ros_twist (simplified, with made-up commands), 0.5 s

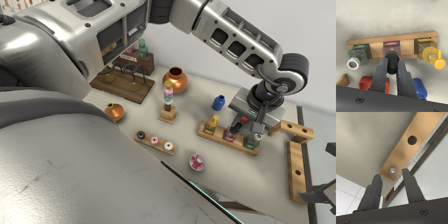R 348 -265 61, 0 0 -100, 86 -51 0, 35. L 392 -15 112, 1 0 -100, 8 100 0, 17. Base. Head 37 57. Camera 95 42 502, 44 33 -84, 60 -80 0

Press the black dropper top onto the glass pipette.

right_twist: {linear: {x: 0.000, y: 0.000, z: 0.000}, angular: {x: 0.00, y: 0.00, z: 0.00}}
right_gripper: {position: 0.035}
left_twist: {linear: {x: -0.001, y: 0.000, z: -0.028}, angular: {x: 0.00, y: 0.00, z: 0.00}}
left_gripper: {position: 0.009}
cmd_vel: {linear: {x: 0.000, y: 0.000}, angular: {z: 0.000}}
head: {pan: 0.00, tilt: 0.00}
